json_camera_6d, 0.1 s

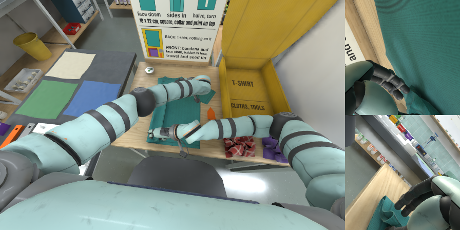R -76 105 552, -32 37 87, -92 -32 -21, 27, tips 13 20 104, 18 59 106, 3 59 105. L 15 -166 687, -83 16 53, -25 74 -62, 32, tips 13 -17 105, 18 -62 105, 4 -62 105. Base. Head 7 55. Camera 1346, -2 -46 -89
{"right": {"position": [-0.076, 0.105, 0.552], "rotation": [-0.201, 0.872, -0.446, -0.925, -0.319, -0.207], "gripper": 0.027, "thumb": [0.013, 0.020, 0.104], "index": [0.018, 0.059, 0.106], "middle": [0.003, 0.059, 0.105]}, "left": {"position": [0.015, -0.166, 0.687], "rotation": [0.492, 0.654, 0.575, -0.254, 0.739, -0.624], "gripper": 0.032, "thumb": [0.013, -0.017, 0.105], "index": [0.018, -0.062, 0.105], "middle": [0.004, -0.062, 0.105]}, "base": [0.000, 0.000, 0.000], "head": [0.116, 0.968]}

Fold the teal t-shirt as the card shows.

{"right": {"position": [-0.064, 0.105, 0.549], "rotation": [-0.201, 0.872, -0.446, -0.925, -0.319, -0.206], "gripper": 0.027, "thumb": [0.013, 0.019, 0.104], "index": [0.018, 0.059, 0.106], "middle": [0.003, 0.059, 0.105]}, "left": {"position": [0.024, -0.165, 0.682], "rotation": [0.496, 0.653, 0.572, -0.254, 0.739, -0.624], "gripper": 0.032, "thumb": [0.013, -0.016, 0.105], "index": [0.018, -0.061, 0.105], "middle": [0.004, -0.061, 0.105]}, "base": [0.000, 0.000, 0.000], "head": [0.116, 0.968]}
